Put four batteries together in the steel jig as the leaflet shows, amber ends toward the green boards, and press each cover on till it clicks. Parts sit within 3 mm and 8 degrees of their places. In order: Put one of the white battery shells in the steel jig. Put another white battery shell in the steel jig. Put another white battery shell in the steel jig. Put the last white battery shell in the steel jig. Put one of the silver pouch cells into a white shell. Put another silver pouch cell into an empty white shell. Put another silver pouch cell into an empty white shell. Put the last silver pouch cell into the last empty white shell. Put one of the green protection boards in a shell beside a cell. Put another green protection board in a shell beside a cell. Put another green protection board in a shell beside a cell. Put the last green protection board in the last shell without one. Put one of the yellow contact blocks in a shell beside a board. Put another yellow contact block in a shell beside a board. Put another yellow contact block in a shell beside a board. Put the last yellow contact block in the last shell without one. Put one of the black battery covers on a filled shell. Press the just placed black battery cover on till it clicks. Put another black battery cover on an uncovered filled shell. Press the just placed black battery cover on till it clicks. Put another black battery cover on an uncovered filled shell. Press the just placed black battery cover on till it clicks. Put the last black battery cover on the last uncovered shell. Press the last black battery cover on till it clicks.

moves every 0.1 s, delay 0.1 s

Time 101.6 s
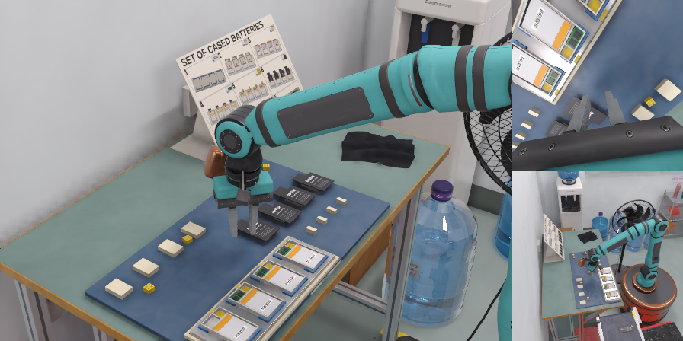C532 R496704518499600499401499485027

R502500567501533499500
R502501567501533499500
R502501567501534500500
R502501566501534500500
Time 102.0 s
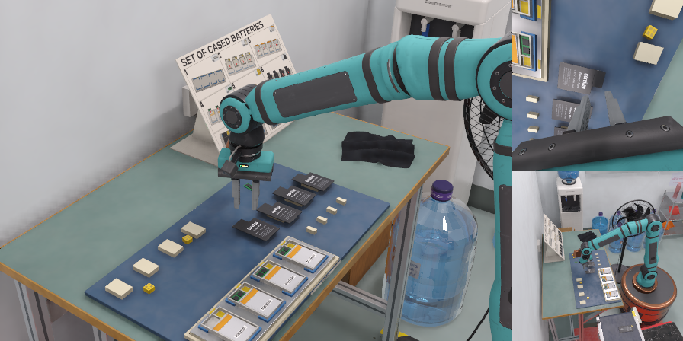C532 R497704541499600499403500525027

R502502565501533499500
R501505560501530499500
R501508553501527499500
R501511537501520500500
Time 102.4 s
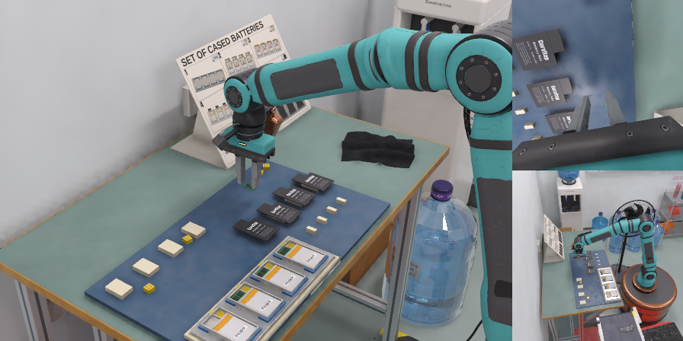C532 R498705563500600499420500560027

R501511521501512500500
R500508508501506500500
hold
hold
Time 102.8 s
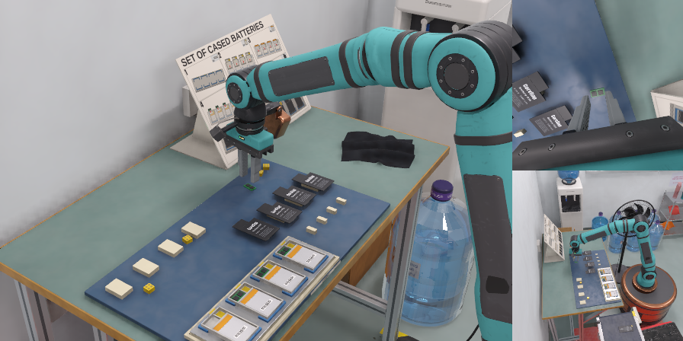C532 R498709571500600500430500571027

hold
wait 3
R501498498
hold
hold
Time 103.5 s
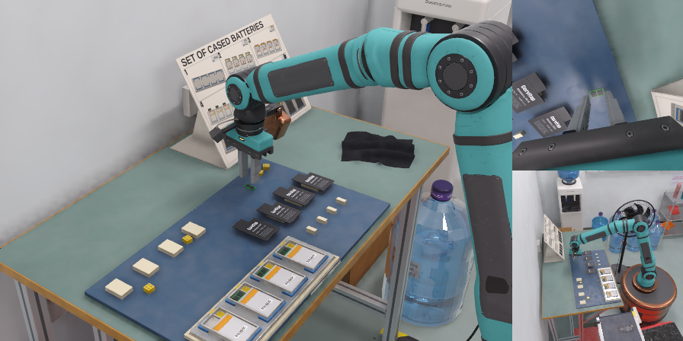C532 R498709571500600500430500571027

hold
hold
R500505499
R500510499
R500514499
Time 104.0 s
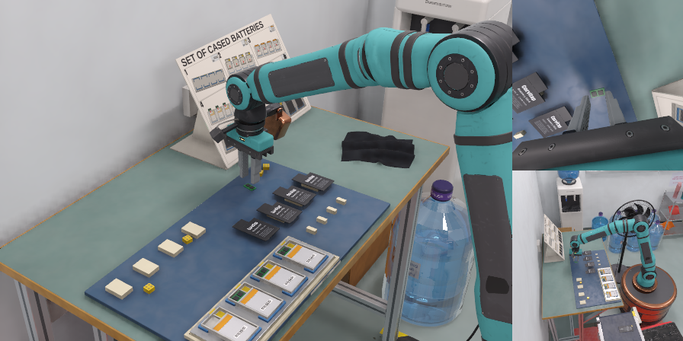C532 R498710571500600500430500571027

R500512500
R500509500
R500506499
hold
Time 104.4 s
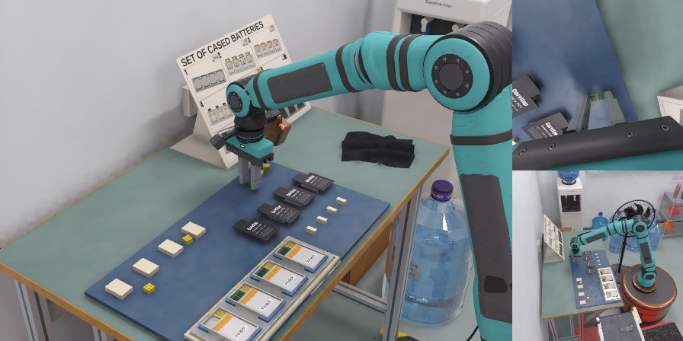C532 R498714571500600500430500571027

R500501499
hold
hold
R500500499500500500492
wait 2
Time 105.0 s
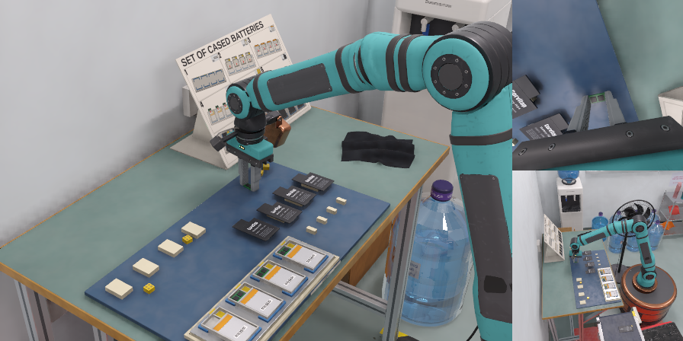C532 R498714571500600500430500571022

hold
R500500499500500500496
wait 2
R500497499
R500492498
R500481495500497500500
R499472488500493500500
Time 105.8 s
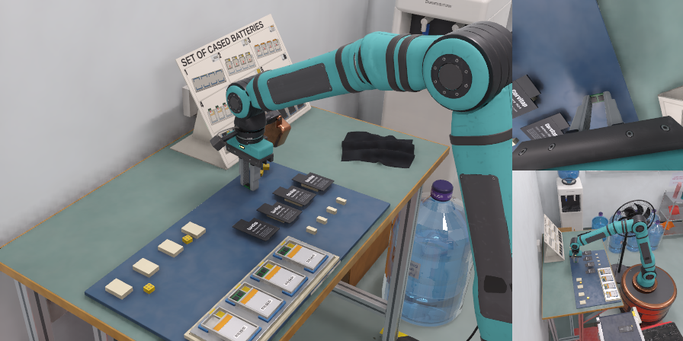C532 R498713571500600500430500571022

R496473470501485500500
R494480452500478500500
R492489439500473500500
R492495434500472500500
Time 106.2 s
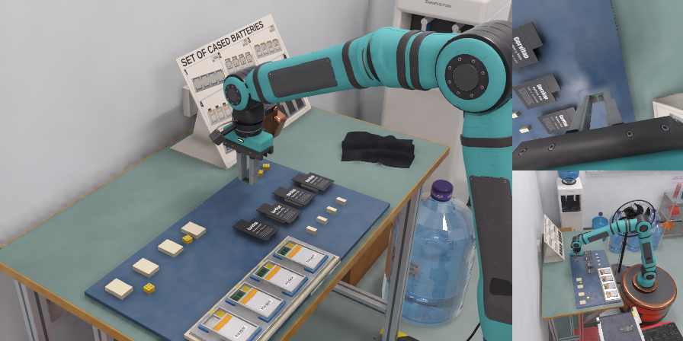C532 R497705560500600500417500556022

R492499433500472500500
R492500433499472501500
R492500433499472500500
R492500434499471500500
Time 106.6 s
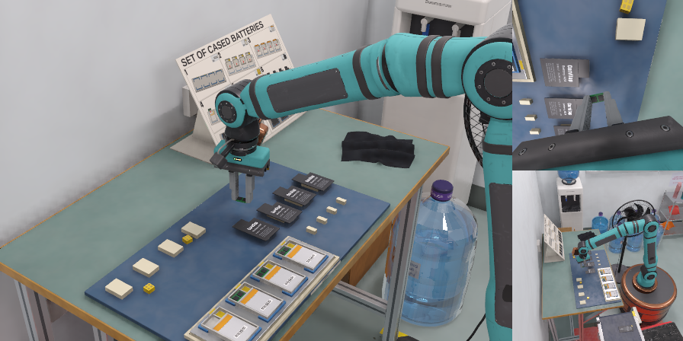C532 R494704537500600500403500525022

R492500433499471500500
R491500434499472500500
R491500433499472500500
R491500433499472501500
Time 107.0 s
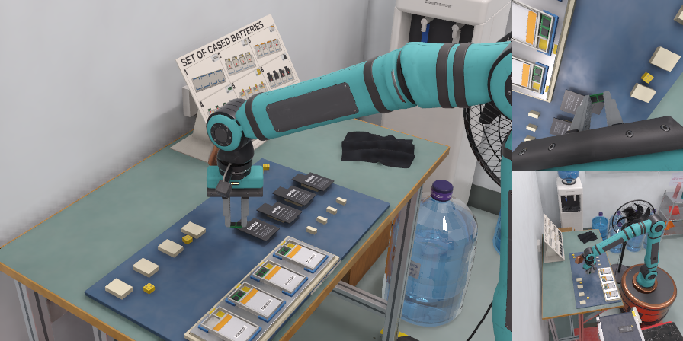C532 R491704514500600500400500491022

R491500433499472501500
R491500433499472501500
R491501434499472500500
R491501434499471500500
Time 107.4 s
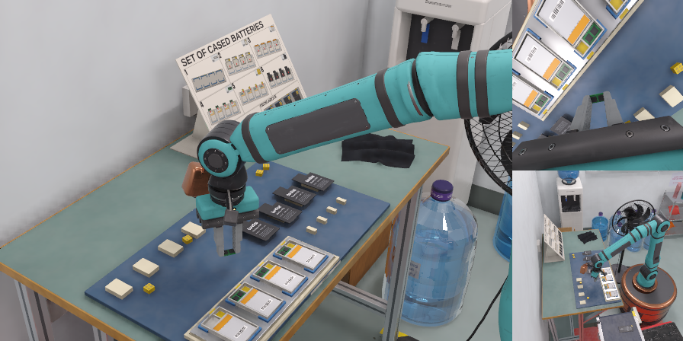C532 R488704491500600500409500458022

R491501433499471500500
R491501434499472500500
R491502439499474500500
R492503447499478500500
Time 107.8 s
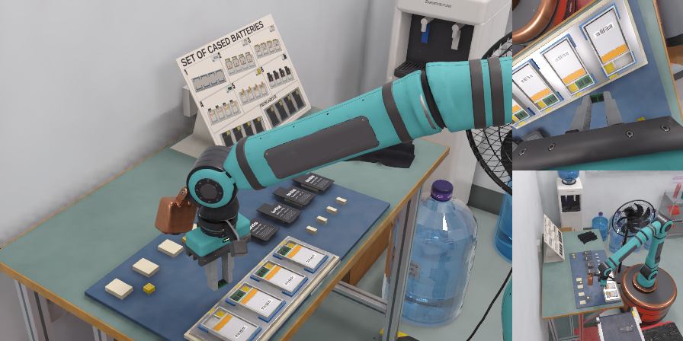C532 R485704468500600500429500430022

R494506462499484500500
R496509477499491500500
R498509490499496500500
R498507497
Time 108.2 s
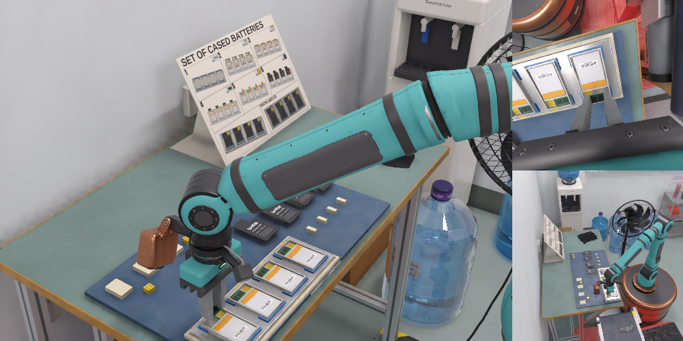C532 R483706456500600500443500418022

hold
hold
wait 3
R499502500
R498503500
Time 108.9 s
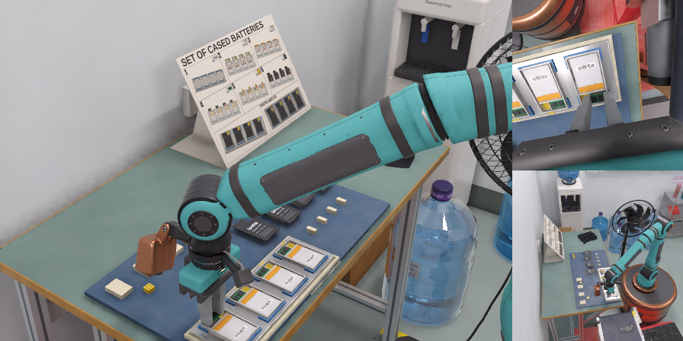C532 R483707455500600499444499417022

hold
hold
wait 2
R499502499500499500500
R499503499
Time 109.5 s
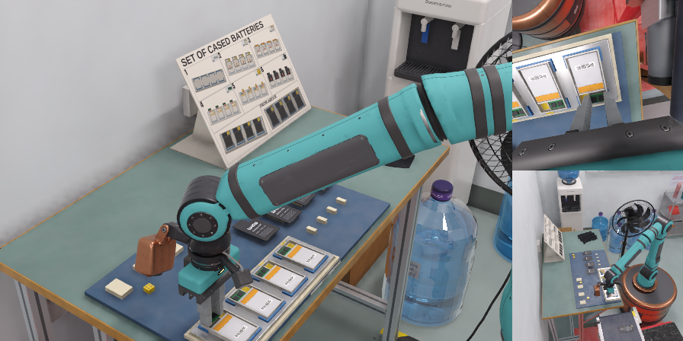C532 R483708455500600499444499417022

R499504499
hold
hold
hold
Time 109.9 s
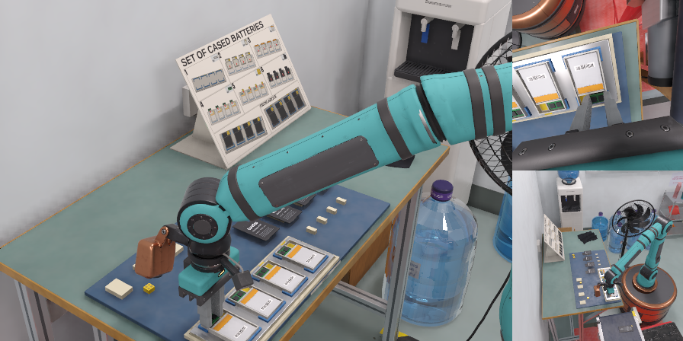C532 R483709455500600499444499417022

R499501500501500500510
R499501500501500500508
hold
hold
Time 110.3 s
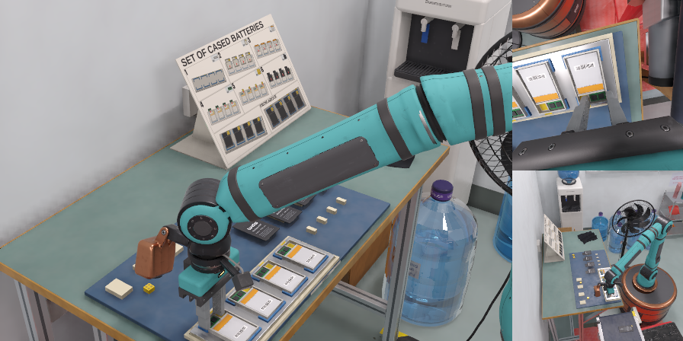C532 R482709455500600500444500417030

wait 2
R499498499500500500496
R497494501
R487489509500501500500
R475488519500502499500
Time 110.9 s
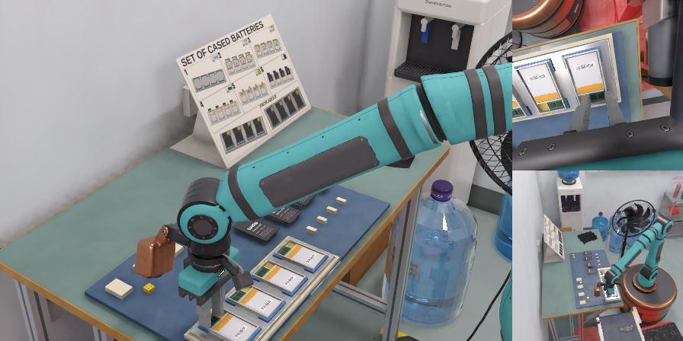C532 R482707455499600500444500417026

R462491529500503499500
R454496535500504500500
R449500539500504500500
R448502539500504500500
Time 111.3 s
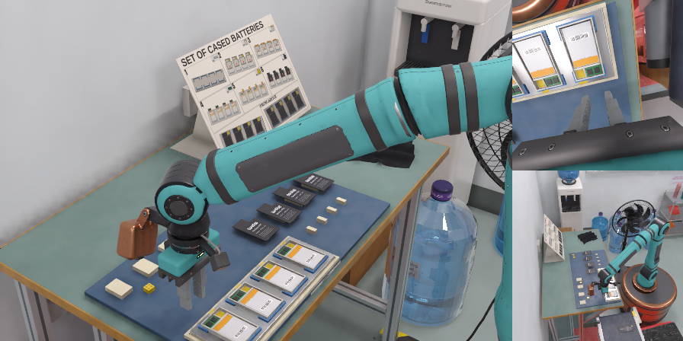C532 R470704466500600500441500419026

R452503537500504500500
R458505532500504500500
R471507523
R482509513
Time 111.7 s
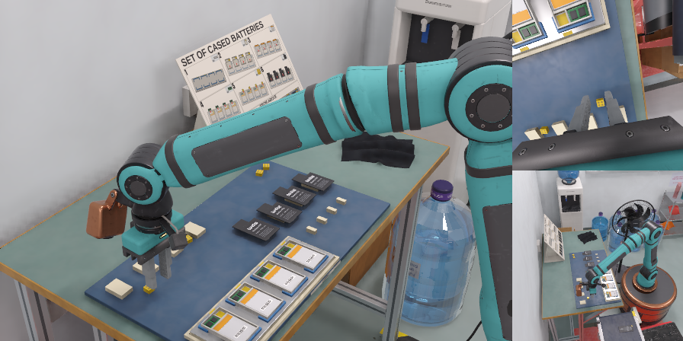C532 R454705478500600499437499422026

R492507505
hold
hold
hold
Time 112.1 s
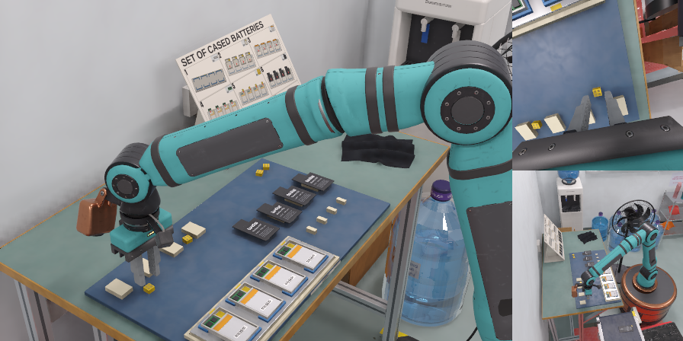C532 R451707481500600499437499422026

hold
hold
R500499499
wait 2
R500500499
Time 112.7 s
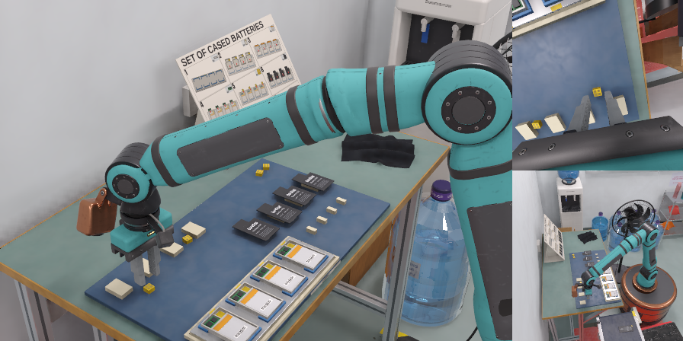C532 R451707481500600499437499422026

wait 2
R501506499
R501512499
R501515499
R500514499
R499510499
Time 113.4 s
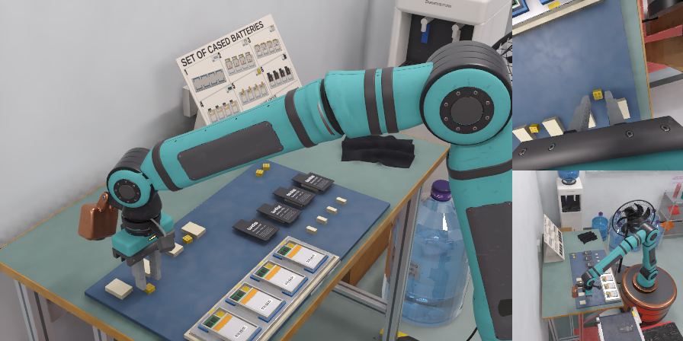C532 R451711481500600499437500422026

R499507499
R500504500
hold
hold
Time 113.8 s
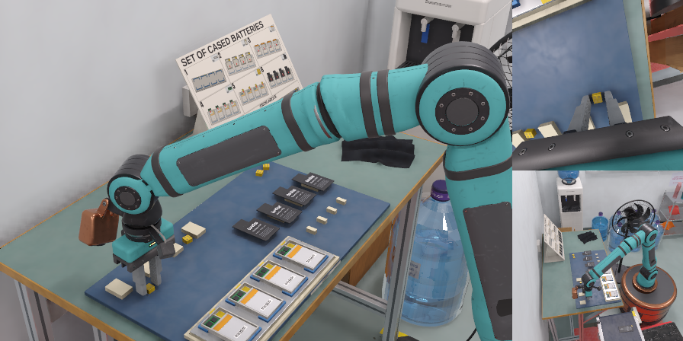C532 R451713481500600499437499422026

hold
R500500499500500500486
hold
hold
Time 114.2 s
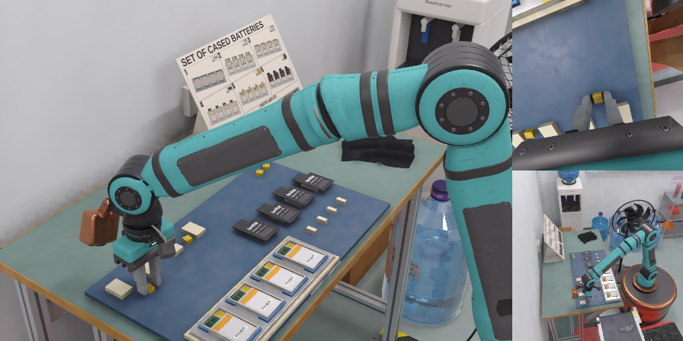C532 R451713481500600499437499422015

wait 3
R499498499
R500493499
R501483498501499500500
R506475496
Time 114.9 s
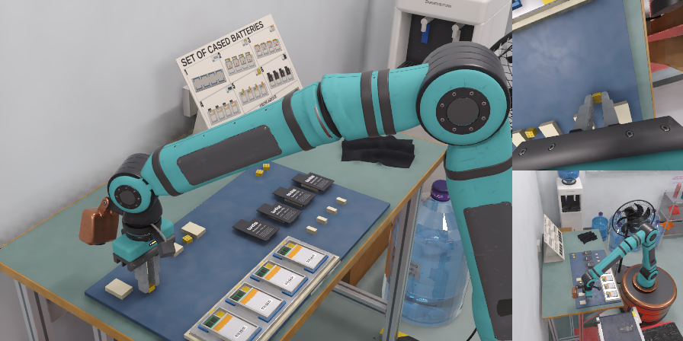C532 R451711481500600499437500422015

R519474488500498500500
R534480480500498500500
R546488473500497500500
R550495470500497500500
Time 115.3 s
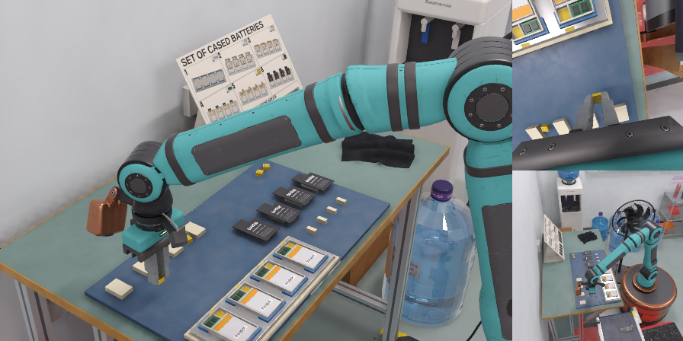C532 R461703475500600500439500421015

R551499470500497500500
R551501471500497500500
R547502473500497500500
R541503476
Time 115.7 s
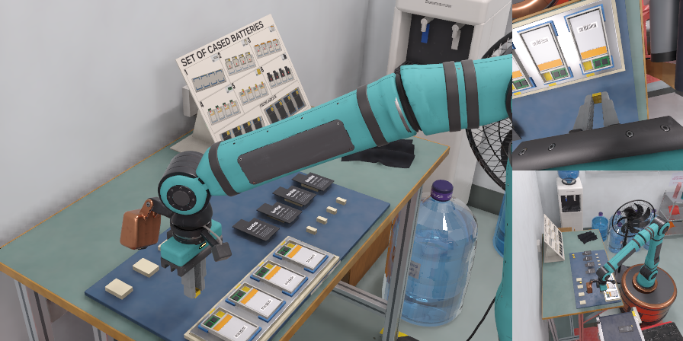C532 R478703465499600500442500418015

R528506483500498499500
R516508490
R506508496
R501507499
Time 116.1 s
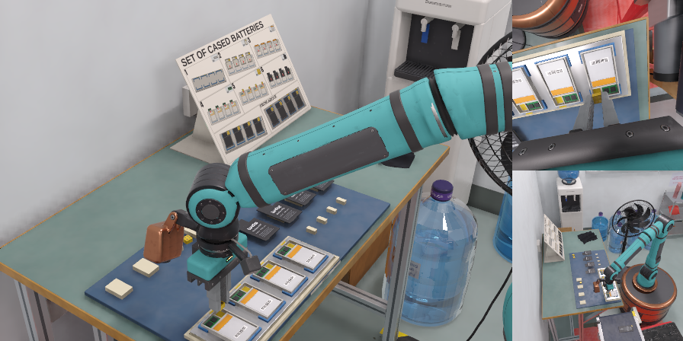C532 R486705460500600500444500417015

hold
hold
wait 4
R498501500
hold
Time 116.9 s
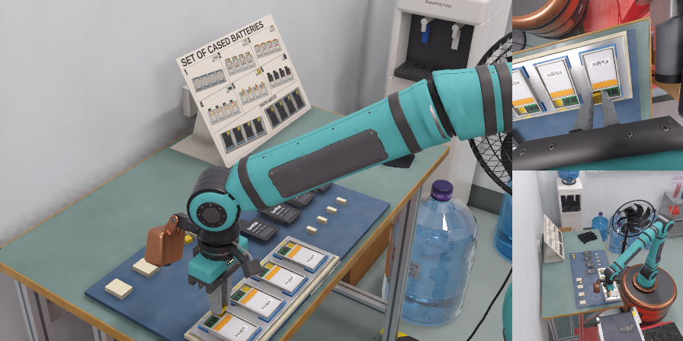C532 R486706460500600500444500417015

hold
R499501500
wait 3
R500502499
R500504499
R500506499
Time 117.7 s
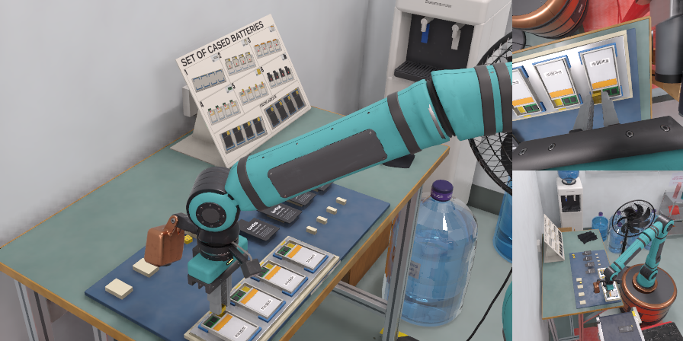C532 R486707460500600500444500417015

R499507500
R499507500
hold
hold
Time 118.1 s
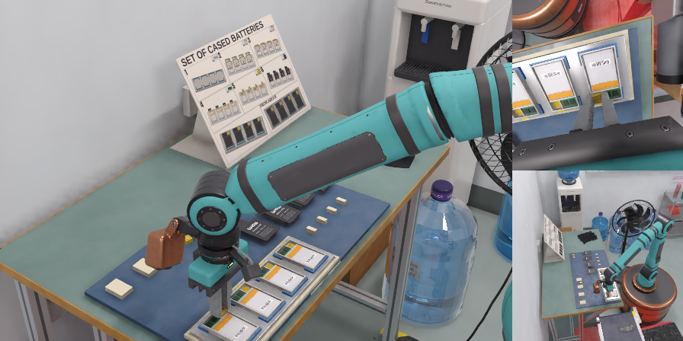C532 R486709460500600500444500417015

hold
R499501500500500500508
hold
hold
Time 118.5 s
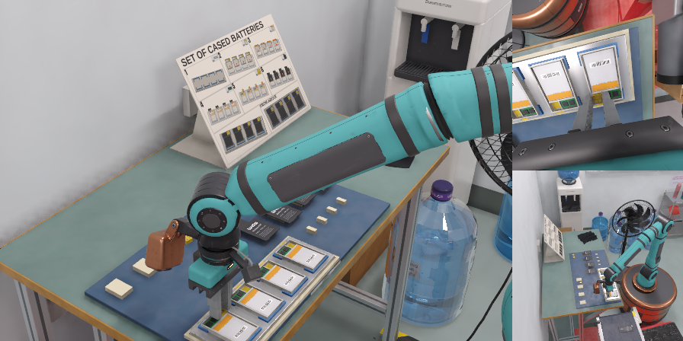C532 R486709460500600500444500417023

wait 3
R499497499
R499494501500499500500
R495489513500490500500
R489487527500480500500
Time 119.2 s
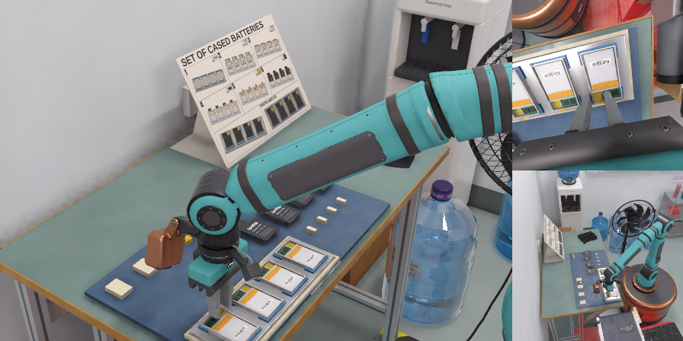C532 R486707461500600500446500416023

R483489543500470500500
R480495553500465499500
R478499558500462499500
R477501559500461500500
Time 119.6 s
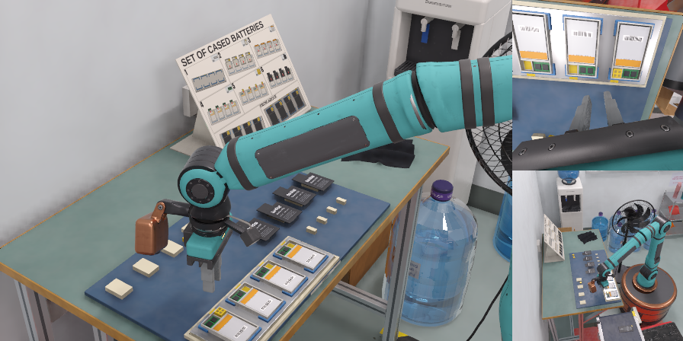C532 R480704478500600499483499402023

R477501559500461500500
R478500560501461500500
R478501560501461500500
R478502559501462500500
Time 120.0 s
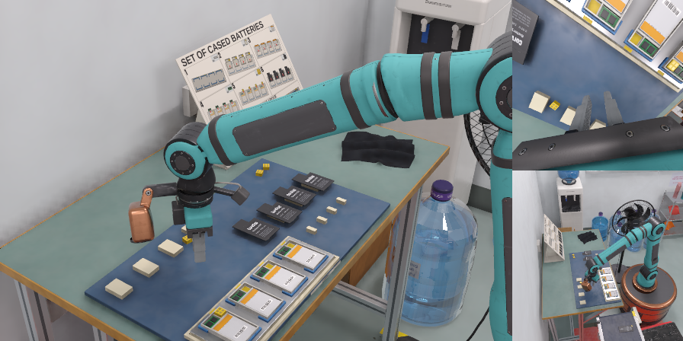C532 R472704499500600499530499404023

R480503554500465500500
R482505547501469500500
R488507533501477500500
R492509519501485500500
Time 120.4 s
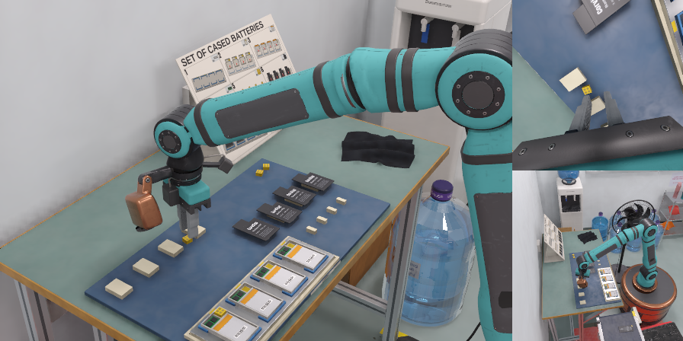C532 R466706516501600499564499423023

R497506508
hold
hold
hold
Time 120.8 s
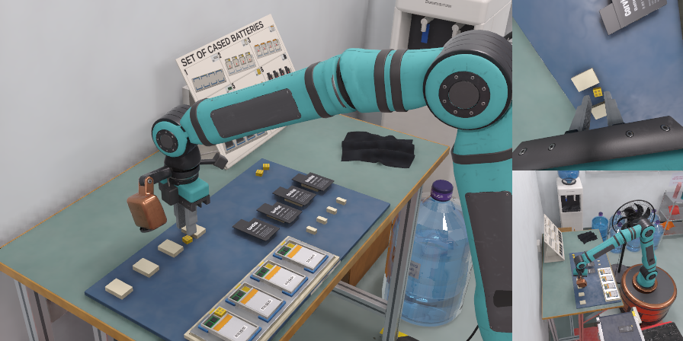C532 R466707519500600500568500427023

hold
hold
hold
R500499498
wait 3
R500506500
R500512501
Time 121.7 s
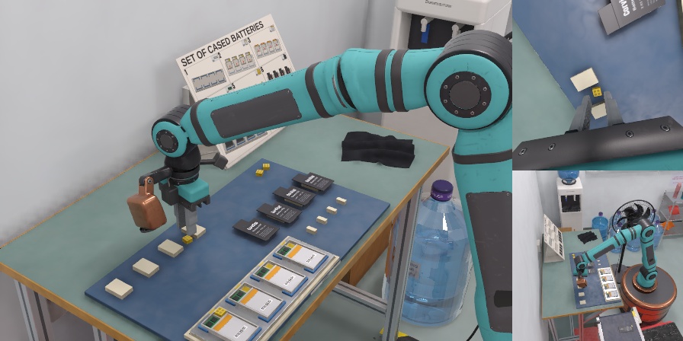C532 R466707518500600500568500427023

R500515501
R500513500
R500510499
R500507499
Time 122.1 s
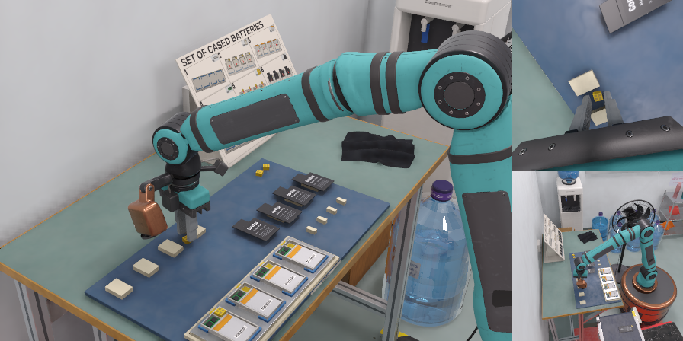C532 R466712519500600500568500427023

hold
hold
hold
R500500499500499500489
hold
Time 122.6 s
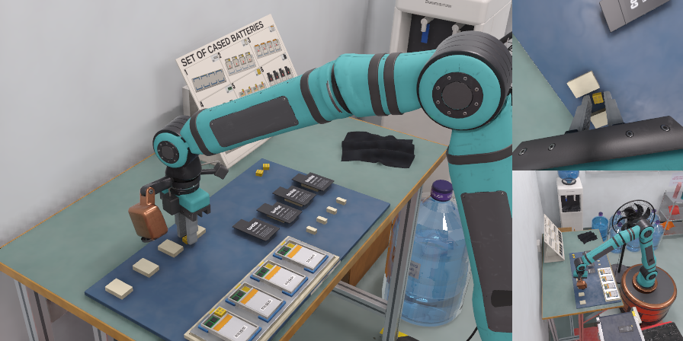C532 R466713519500600500568500427023

hold
hold
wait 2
R500497499
R500492499500501500500
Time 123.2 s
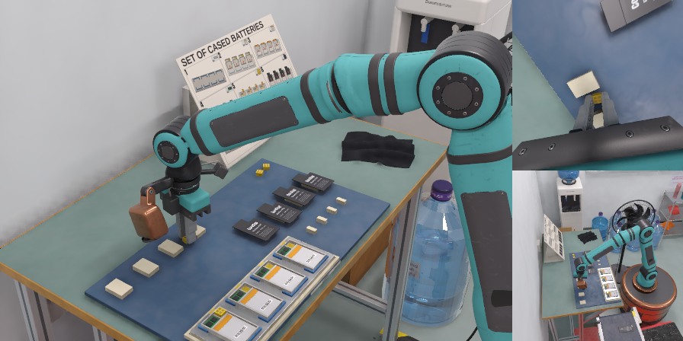C532 R466713519500600500569500427015

R502482497500505500500
R505474493500510500500
R515474480500521500500
R525480466500532500500
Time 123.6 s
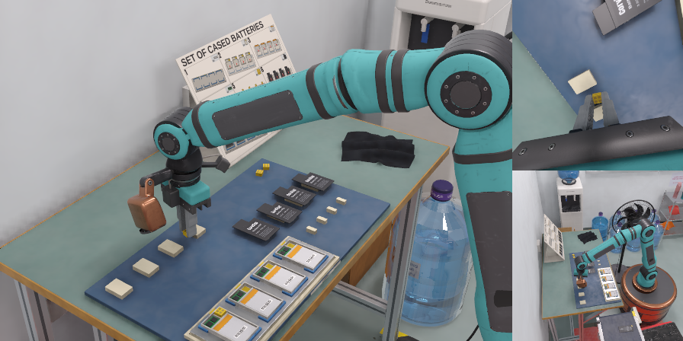C532 R468706517500600500560499420015

R533488456500540500500
R536494452500542500500
R536498451500542500500
R536500451500543500500
